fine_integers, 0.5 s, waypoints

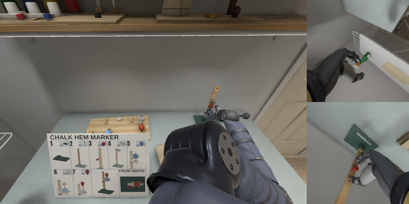R 46 -795 915, 48 -88 0, 0 0 -100, 52, tips 15 13 124, 24 80 125, 6 80 125, -10 41 62, -22 40 56. L 640 110 1128, 58 73 -37, -58 69 43, 38, tips 15 -20 125, 24 -73 125, 6 -73 125, -10 -40 66, -22 -39 59. Base. Head -63 39. Camera 89 -76 1456, 35 -69 -63, -89 -46 0
4569,-79494,91501,-4983,19410,-19381,5206,1515,1314,12409,2374,8009,12520,591,8031,12508,-988,4101,6243,-2152,3972,5609,64030,10987,112797,-4191,20170,8908,3813,1453,-2009,12453,2415,-7338,12547,598,-7305,12515,-963,-4000,6568,-2160,-3947,5943,0,0,0,-10979,6795

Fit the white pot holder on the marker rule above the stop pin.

4296,-78960,91501,-5033,19348,-19385,5280,1530,1195,12405,2371,8020,12516,587,8038,12498,-985,3987,6571,-2171,3966,5950,64046,11011,112769,-4216,20151,8876,3862,1464,-1964,12418,2425,-7385,12561,593,-7350,12526,-971,-4144,6399,-2145,-3948,5949,-2,0,7,-10848,6811
